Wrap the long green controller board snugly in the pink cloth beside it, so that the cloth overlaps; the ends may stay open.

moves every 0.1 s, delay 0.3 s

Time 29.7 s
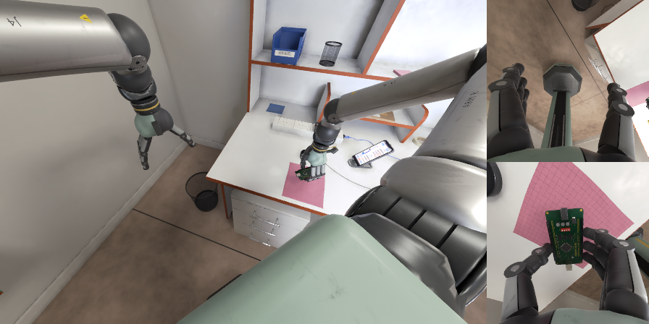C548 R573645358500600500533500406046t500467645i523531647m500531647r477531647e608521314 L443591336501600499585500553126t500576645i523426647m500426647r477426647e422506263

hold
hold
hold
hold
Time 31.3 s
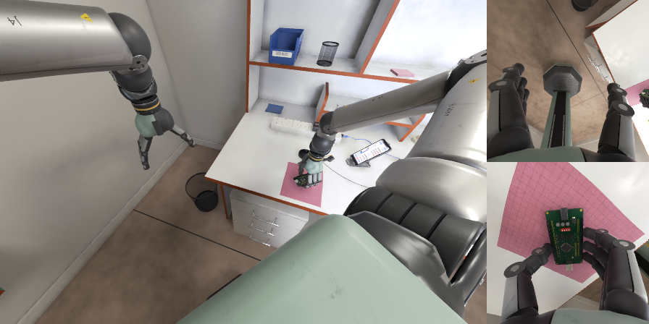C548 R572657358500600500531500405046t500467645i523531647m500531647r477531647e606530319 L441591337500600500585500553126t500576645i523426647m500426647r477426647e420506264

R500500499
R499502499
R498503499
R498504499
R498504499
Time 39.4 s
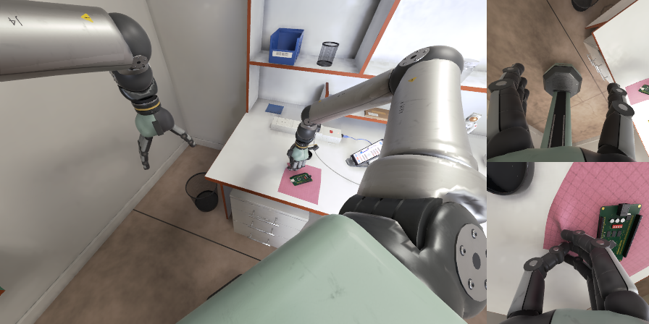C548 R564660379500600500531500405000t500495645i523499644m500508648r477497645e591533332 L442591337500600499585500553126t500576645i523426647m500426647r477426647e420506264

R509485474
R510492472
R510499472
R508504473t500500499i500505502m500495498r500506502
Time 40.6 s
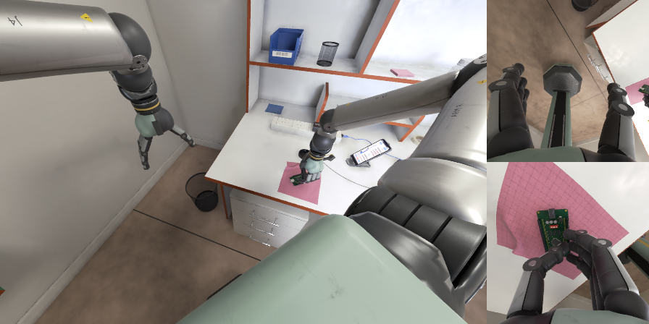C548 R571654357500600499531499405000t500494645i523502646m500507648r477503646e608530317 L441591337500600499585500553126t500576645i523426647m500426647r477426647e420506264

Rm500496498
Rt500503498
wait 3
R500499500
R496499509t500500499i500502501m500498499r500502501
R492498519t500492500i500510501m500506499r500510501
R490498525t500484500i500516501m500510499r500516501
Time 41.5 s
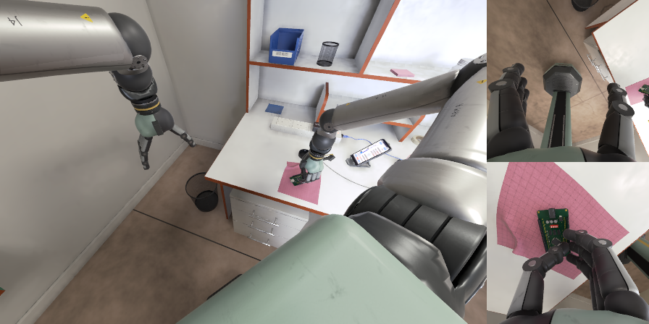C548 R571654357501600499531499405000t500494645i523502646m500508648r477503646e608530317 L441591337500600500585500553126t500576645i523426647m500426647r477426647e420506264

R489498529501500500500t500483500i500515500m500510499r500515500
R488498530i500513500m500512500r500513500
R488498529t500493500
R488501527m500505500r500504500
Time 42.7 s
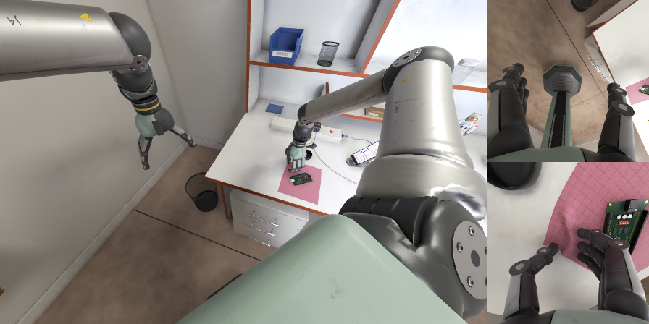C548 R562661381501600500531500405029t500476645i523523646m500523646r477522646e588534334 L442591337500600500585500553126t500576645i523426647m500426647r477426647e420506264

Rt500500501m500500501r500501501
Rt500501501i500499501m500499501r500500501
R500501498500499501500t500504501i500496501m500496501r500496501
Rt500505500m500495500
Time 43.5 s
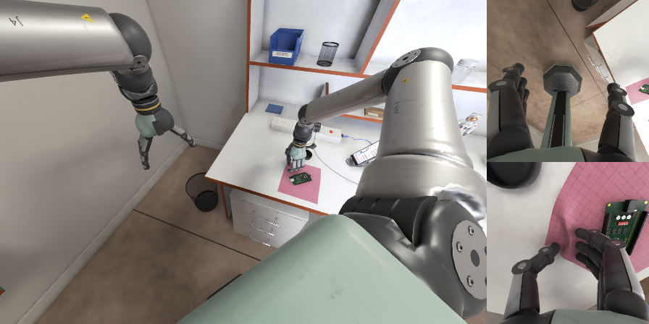C548 R562661382500600500532500405021t500480645i523519647m500518647r477518647e588535334 L442591337500600500585500553126t500576645i523426647m500426647r477426647e420506265

Rt500505500i500495500m500495500r500495500
Rt500505500i500495500m500495500r500495500
Rt500505500i500495500m500495500r500495500
R501501497t500505500i500495500m500495500r500495500
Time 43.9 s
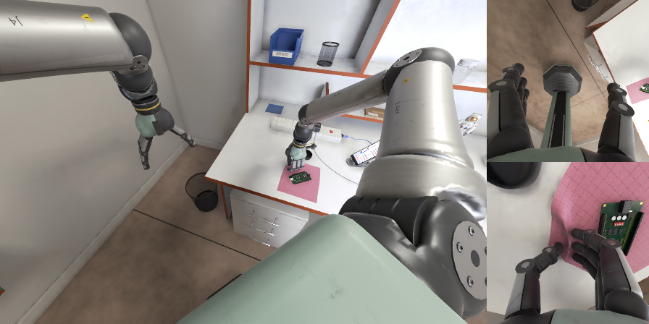C548 R562661381500600500532500405009t500485645i523513647m500513647r477512647e589535334 L442591337500600500585500553126t500576645i523426647m500426647r477426647e420506264

Rt500505500i500495500m500495500r500495500
Rt500504500i500495500m500495500r500495500
Rt500503500i500495500m500494500r500495500
Rt500500499i500495500m500499499r500495500
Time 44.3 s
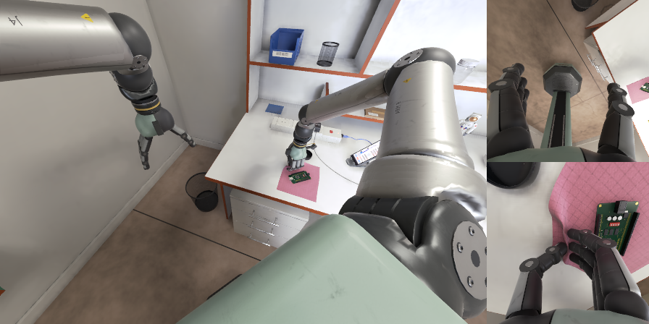C548 R562661381500600500532500405000t500490645i523507647m500508647r477507647e589535334 L442591337500600500585500553126t500576645i523426647m500426647r477426647e420506264

Rt500504498i500499499m500496498r500498499
Rt500510496i500497498m500493497r500497498
Rt500514494i500495497m500491497r500495497
Rt500515494m500490497
Rr500496498
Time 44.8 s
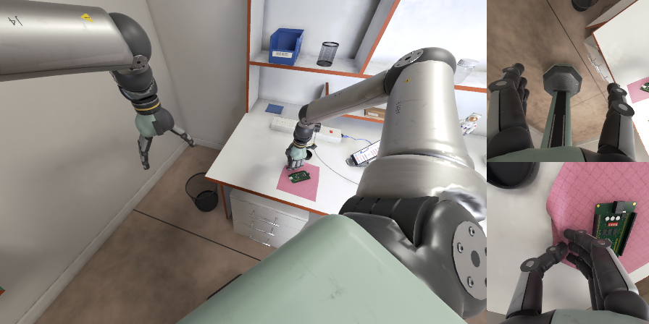C548 R562660381500600500532500405000t500490645i523502646m500508647r477502646e589535334 L442591337500600500585500553126t500576645i523426647m500426647r477426647e420506264

hold
hold
Rm500489496
R501501497t500514493
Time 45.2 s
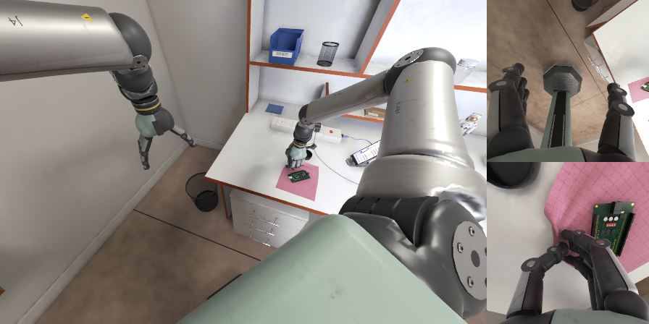C548 R562660381500600500532500405000t500491645i523499644m500509648r477497644e589535334 L442591337500600500585500553126t500576645i523426647m500426647r477426647e420506264

R502494494499501499500
R503486491
R504481487
R506482482
R507487478
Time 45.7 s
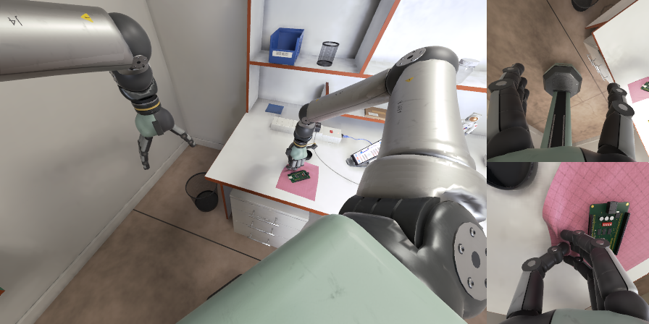C548 R562658379500600499531499405000t500493645i523498644m500510648r477497644e590533332 L442591337500600499585500553126t500576645i523426647m500426647r477426647e420506264

R508491476
R508497475
R508502476
R507504479
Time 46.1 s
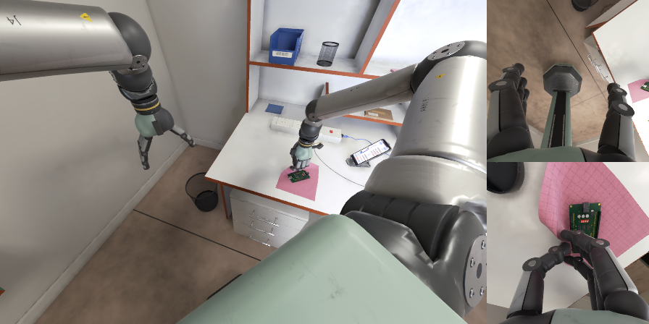C548 R565652371500600499531499405000t500494644i523498644m500511649r477497644e599531326 L442591337500600500585500553126t500576645i523426647m500426647r477426647e420506264

R505503482
R502502489
hold
R500499498
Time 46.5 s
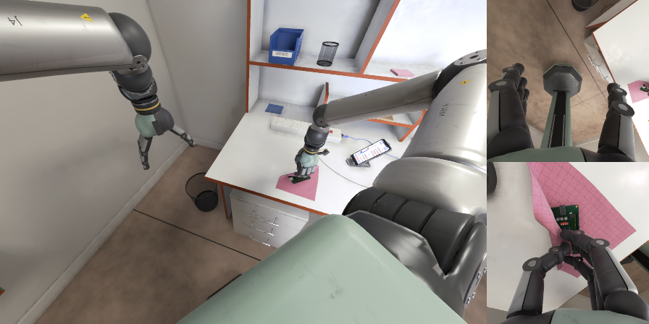C548 R568654362500600499532499405000t500495644i523498644m500511649r477497644e606533321 L441591337500600499585500553126t500576645i523426647m500426647r477426647e420506264

hold
hold
Rt500510495m500487495
Rt500503497i500506501m500493496r500507501
Rt500489500i500517502m500505497r500517502
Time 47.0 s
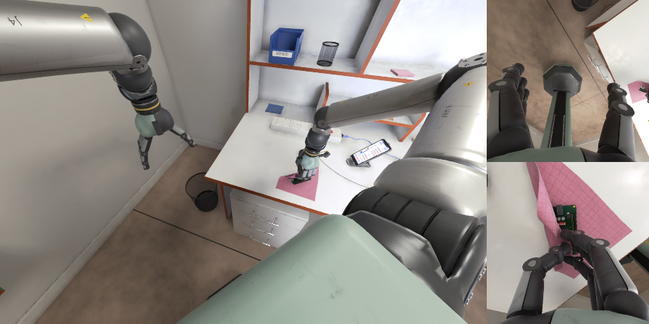C548 R568654361500600499532499405000t500495644i523498644m500511649r477497644e606533320 L441591337500600499585500553126t500576645i523426647m500426647r477426647e420506264

Rt500480501i500522502m500513498r500520502
Rt500478502m500515499r500522502
Rt500485501i500515501
Rm500505500
hold
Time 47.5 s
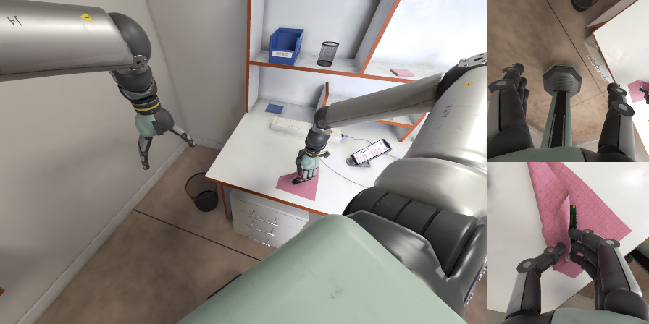C548 R568654361500600499531499405027t500478645i523518646m500522647r477519646e606533320 L441591337500600499585500553126t500576645i523426647m500426647r477426647e420506264

R500497500t500499500
R498491509r500501500
R494486519
R490488529
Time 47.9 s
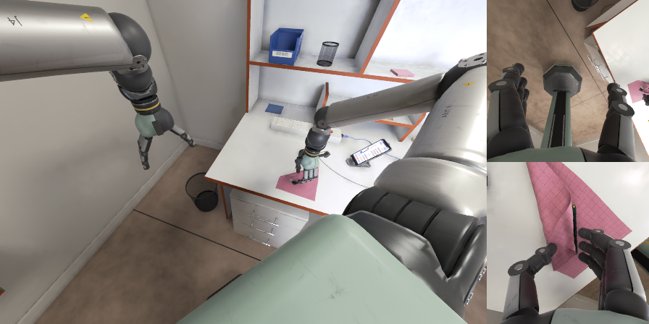C548 R568654362500600499531499405034t500473645i523525646m500525647r477525646e606533320 L441591337500600499585500553126t500576645i523426647m500426647r477426647e420506264

R489496533
R489506529
R492513519
R499513501
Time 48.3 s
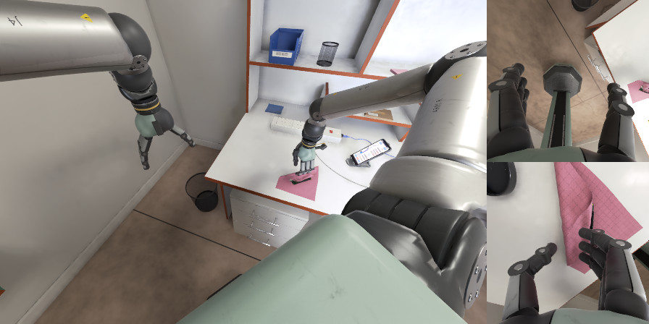C548 R565651374501600499531499405034t500473645i523525646m500525647r477525646e597530327 L441591337500600500585500553126t500576645i523426647m500426647r477426647e420506264

R505509485
R508504475
R509500471
R510499471
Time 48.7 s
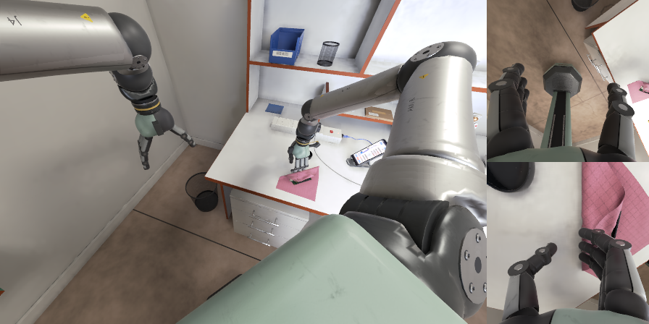C548 R564656375501600499531499405034t500473645i523525646m500525647r477525646e594532329 L442591337500600499585500553126t500576645i523426647m500426647r477426647e420506264

R510499471
R510499471
R509499470
R509499470
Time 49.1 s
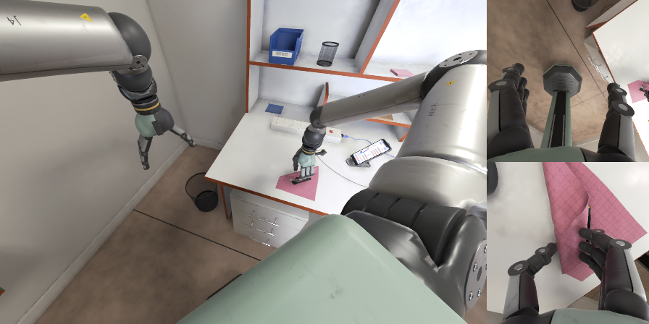C548 R568657364500600499532499405034t500473645i523525646m500525647r477525646e604534322 L441591337500600499585500553126t500576645i523426647m500426647r477426647e420506264

R509498470
R509498470
R508499471
R506504477501500500500
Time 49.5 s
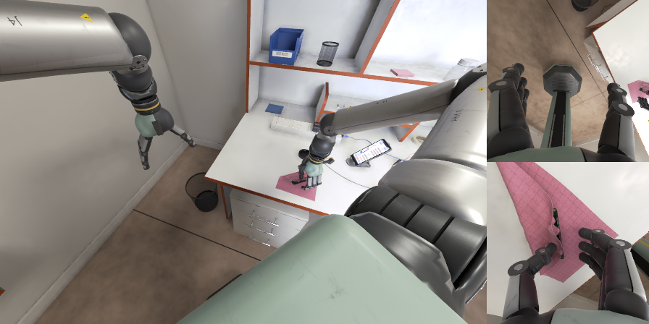C548 R571657351500600499532499405034t500473645i523525646m500525647r477525646e611532315 L441591337500600499585500553126t500576645i523426647m500426647r477426647e419506264

R504508484
R502510491
R500509496
hold
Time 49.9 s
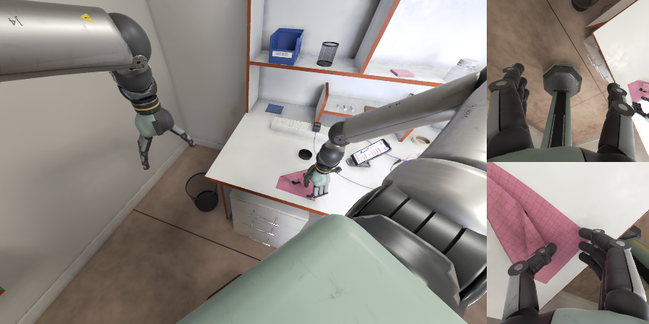C548 R574659342500600500531500405034t500473645i523525646m500525647r477525646e612528312 L441591337500600499585500553126t500576645i523426647m500426647r477426647e420506265

R500501499
hold
hold
Rt500502500i500499500m500499500r500499500
R500501500t500505500i500496500m500496500r500496500
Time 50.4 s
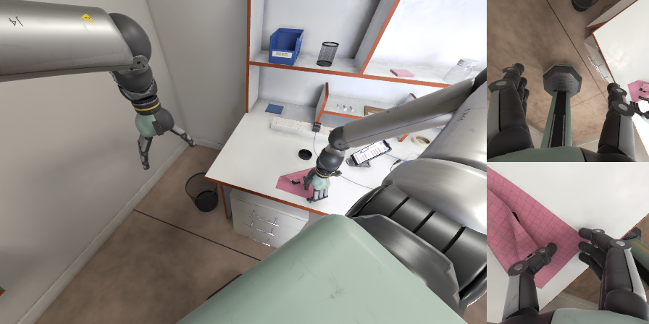C548 R575661341500600500532500405034t500473645i523525646m500525646r477525646e612530313 L441591337500600500585500553126t500576645i523426647m500426647r477426647e420506265

hold
R499501500t500505500i500496500r500496500
R499501500t500505500i500496500m500497500r500496500
R500501500t500505500i500496500m500497500r500496500
R500501500i500496500r500496500
R500501500t500504500i500496500m500497501r500496500
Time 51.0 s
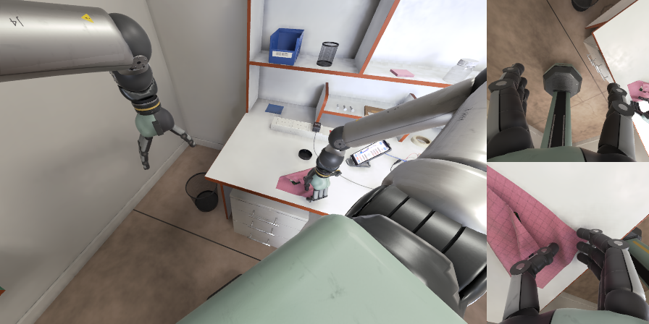C548 R574661342500600500532500405026t500478645i523521646m500521646r477521646e612530313 L441591337500600499585500553126t500576645i523426647m500426647r477426647e420506265

R500501500t500504501i500496501m500497501r500496501
Rt500504500i500496500r500496500
R500501499t500504500i500495500m500496500r500496500
R500502500t500505500i500495500m500496500r500495500
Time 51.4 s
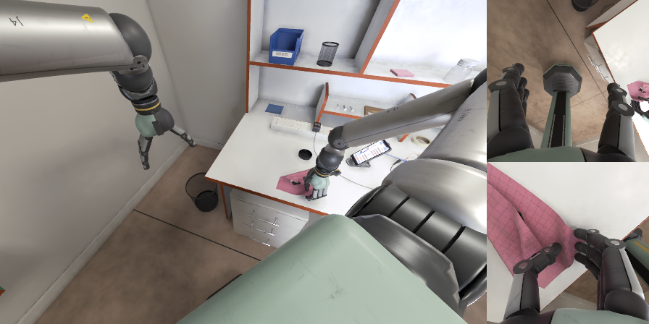C548 R574661342500600500532500405018t500482645i523517646m500518646r477517646e612530313 L442591337500600500585500553126t500576645i523426647m500426647r477426647e420506265

R500501500t500505500i500495500m500496500r500495500
Rt500504500i500495500m500496500r500496500
Rt500504500i500495500m500496500r500495500
Rt500504500i500495500m500496500r500495500
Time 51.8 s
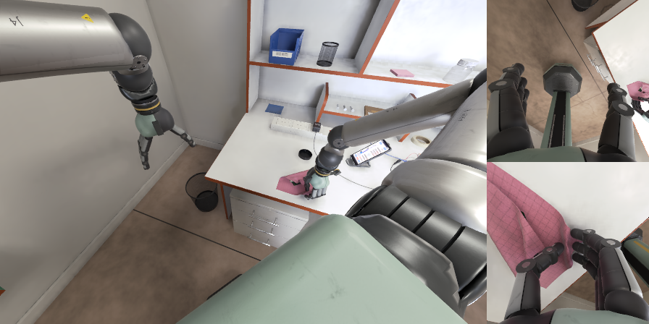C548 R574661343500600500532500405009t500486645i523512647m500513646r477512646e612531313 L441591337500600500585500553126t500576645i523426647m500426647r477426647e420506265

R500502498t500504500i500495500m500496500r500495500
Rt500504500i500495500m500496500r500495500
R500501498t500504500i500495500r500495500
Rt500501500i500499500m500500501r500499500
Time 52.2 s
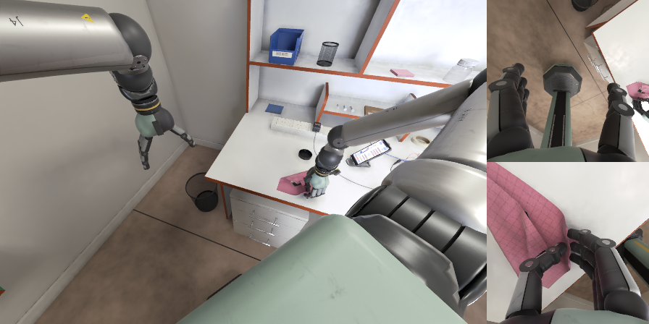C548 R574661343500600500532500405000t500491644i523506647m500509646r477507647e612531313 L441591337500600500585500553126t500576645i523426647m500426647r477426647e420506265

R500502498499500500500t500506498i500497499m500497499r500498499
Rt500511495i500495497m500493497r500495497
Rt500514493i500494497m500492497r500494497
hold
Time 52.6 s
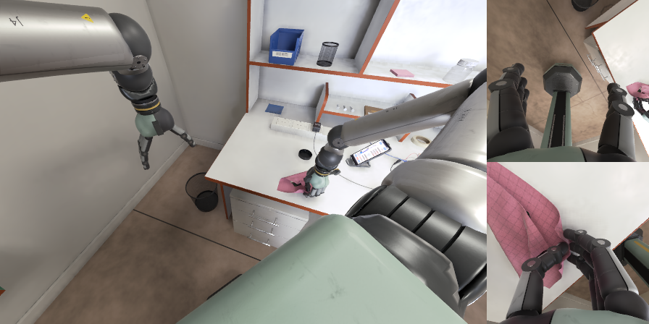C548 R574661343500600500532500405000t500492645i523502647m500509647r477503647e612531313 L441591337500600500585500553126t500576645i523426647m500426647r477426647e420506265

hold
hold
hold
hold
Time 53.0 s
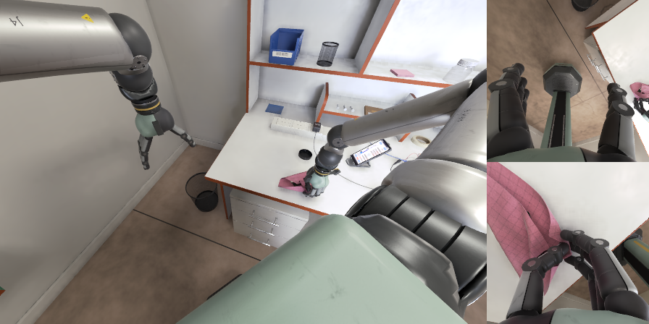C548 R574661343500600500532500405000t500493645i523497644m500510647r477497644e612531313 L442591337500600500585500553126t500576645i523426647m500426647r477426647e420506265

R499493501
R498484505
R495479513t500512494
R493479519
R491485524
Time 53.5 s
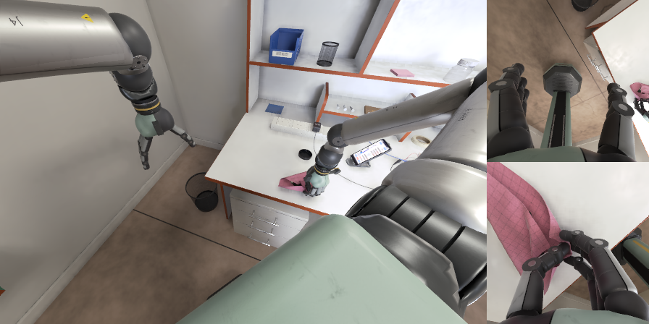C548 R573657345500600499532499405000t500494644i523497644m500511647r477497644e611529313 L441591337500600499585500553126t500576645i523426647m500426647r477426647e420506264

R491492526
R492499525
R492504523
R493506520
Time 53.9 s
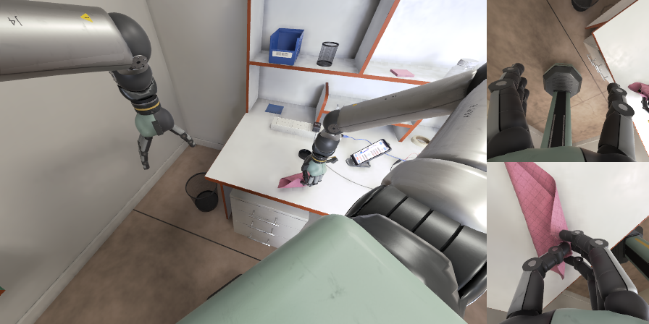C548 R570652356500600499532499405000t500494644i523497644m500511647r477497644e610531315 L441591337500600500585500553126t500576645i523426647m500426647r477426647e420506264

R494506517
R496503509
R498500502
hold
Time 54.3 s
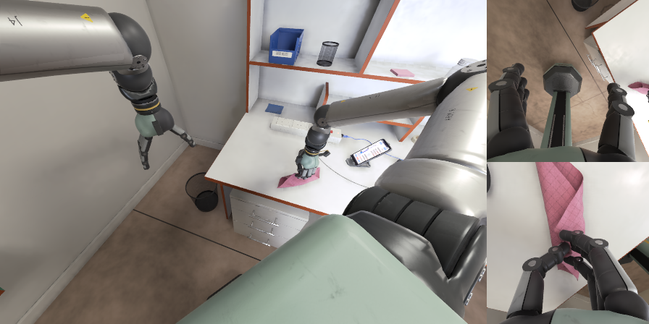C548 R567654364500600499531499405000t500494644i523497644m500511647r477497644e606535321 L441591337500600500585500553126t500576645i523426647m500426647r477426647e420506264

R500499498
Rt500511495
Rt500499499i500512503m500501499r500512503
Rt500475502i500534505m500519501r500534505
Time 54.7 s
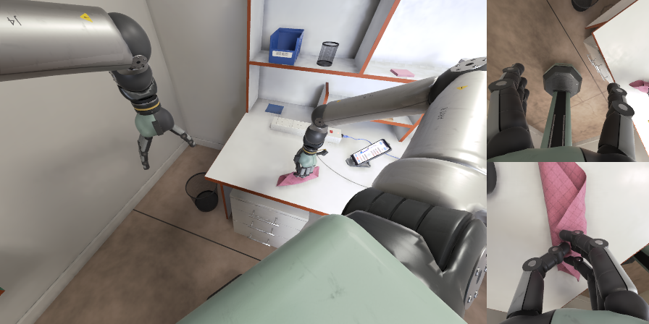C548 R567655365500600499531499405000t500494644i523497644m500511647r477497644e605535322 L441591337500600500585500553126t500576645i523426647m500426647r477426647e420506264

Rt500463502i500547503m500533500r500547503
Rm500529500
Rt500473499i500522498m500521499
Rt500484498i500511498m500511499r500510498
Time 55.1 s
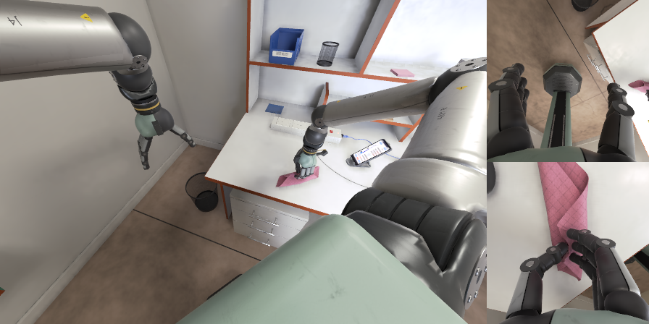C548 R567655365500600499532499405042t500472647i523531649m500531648r477531649e606535322 L441591337500600499585500553126t500576645i523426647m500426647r477426647e420506264

Rm500506499
hold
hold
R500499500
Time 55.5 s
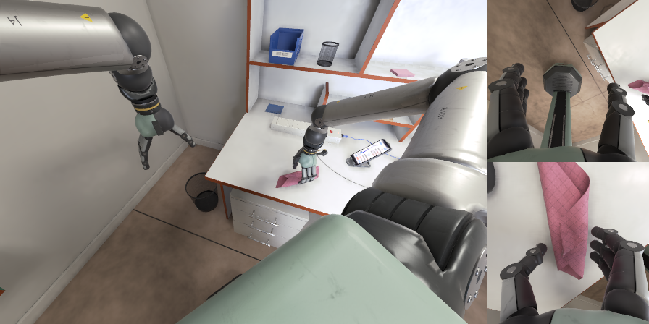C548 R567655365500600499532499405077t500452645i523547647m500547647r477547647e606535322 L441591337500600499585500553126t500576645i523426647m500426647r477426647e420506264

R498502505
R495505511
R493504517
R492501521
R492499523
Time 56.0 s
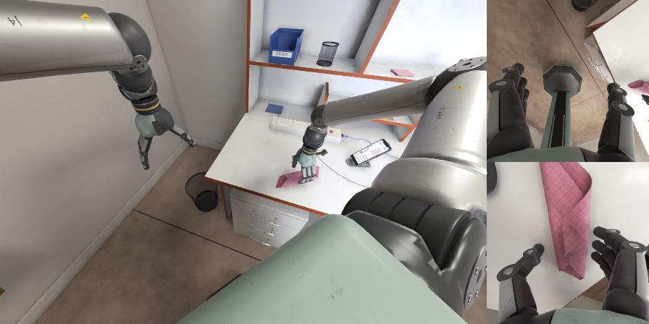C548 R566656368500600500531499405078t500451645i523547647m500547647r477547647e602535324 L441591337500600500585500553126t500576645i523426647m500426647r477426647e420506264

R492499522
R492499522
R491499522
R492500522
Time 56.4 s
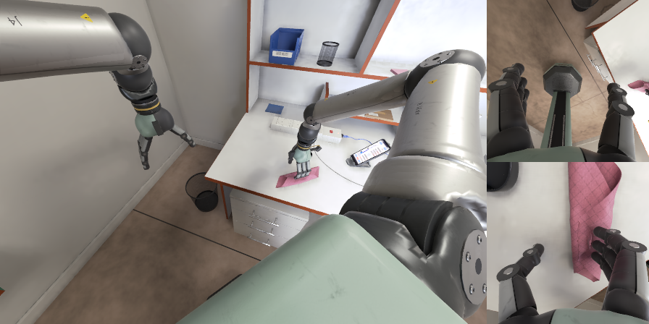C548 R563657376500600499531499405078t500451645i523547647m500547647r477547647e593534331 L442591337500600499585500553126t500576645i523426647m500426647r477426647e420506264

R493500519
R496490511
R499477504
R502464497
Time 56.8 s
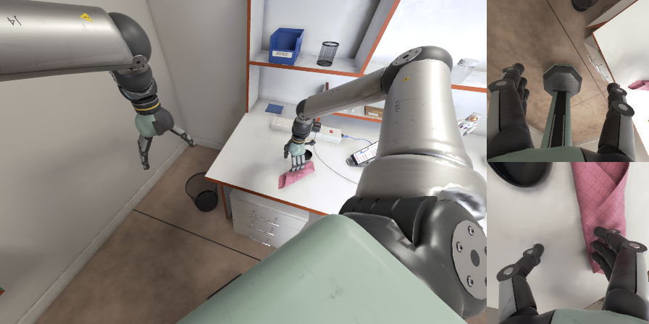C548 R560657386500600499531499405078t500451645i523548647m500547646r477548646e585535336 L442591337500600500585500553126t500576645i523426647m500426647r477426647e420506264

R504457492
R504455490
R505457491e512484486
R504465493
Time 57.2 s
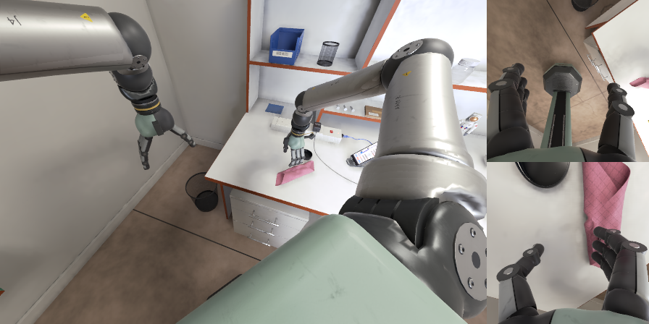C548 R559646387500600500531500405078t500451645i523548647m500547646r477547646e588527331 L442591336500600499585500553126t500576645i523426647m500426647r477426647e420506264

R502475494
R501486496
hold
hold
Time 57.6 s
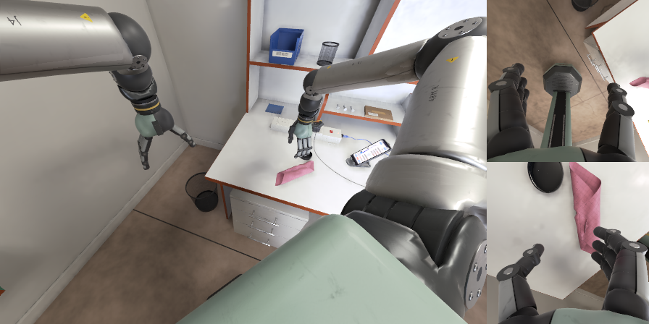C548 R561629385500600500531500405078t500451645i523548647m500547646r477547646e594522326 L442591337500600499585500553126t500576645i523426647m500426647r477426647e420506264

hold
hold
hold
hold
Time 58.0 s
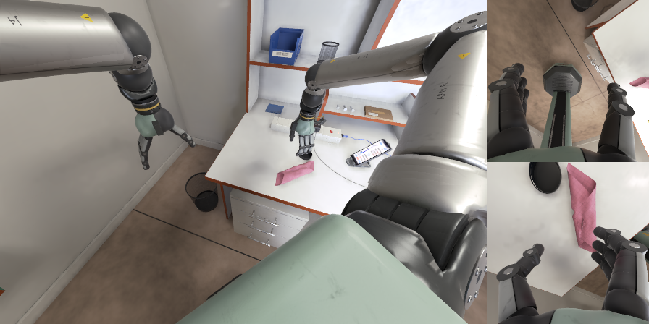C548 R561628384500600500531500405078t500451645i523548647m500547646r477547646e594521325 L442591337500600499585500553126t500576645i523426647m500426647r477426647e420506264

hold
hold
hold
hold
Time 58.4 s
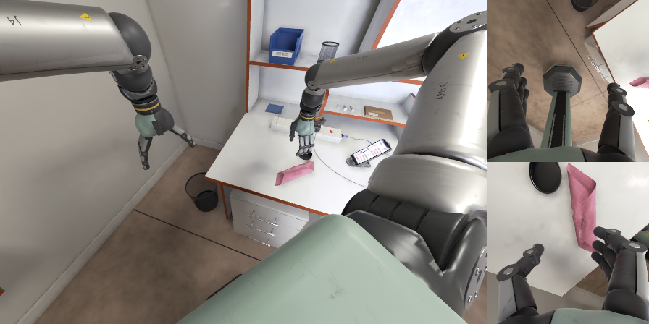C548 R561628384500600500531500405078t500451645i523548647m500547646r477547646e593521325 L442591337500600499585500553126t500576645i523426647m500426647r477426647e420506264

hold
hold
hold
hold
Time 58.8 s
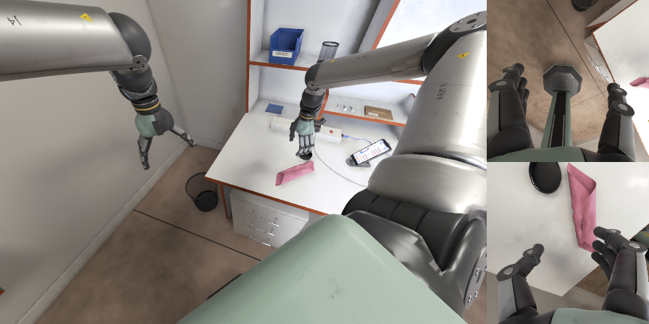C548 R561628384500600500531500405078t500451645i523548647m500547646r477547646e593521325 L442591337500600499585500553126t500576645i523426647m500426647r477426647e420506264

done
